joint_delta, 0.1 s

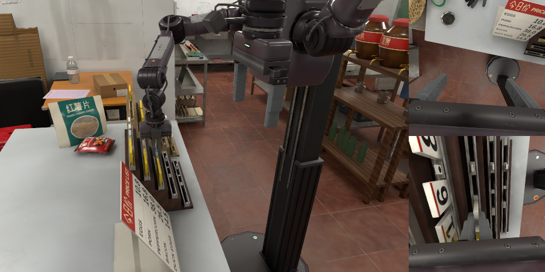R joints 80 21 -110 82 -65 -6 67, 482 -87 163, 0 0 -100, -99 11 0, 7. L joints -3 138 0 101 -75 46 109, 405 453 547, 0 0 -100, 0 -100 0, 110. Torso joints 936. Base. Camera 664 895 743, -31 -83 -46, -94 34 3

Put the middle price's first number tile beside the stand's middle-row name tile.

R495497498493505498497493 B500500500
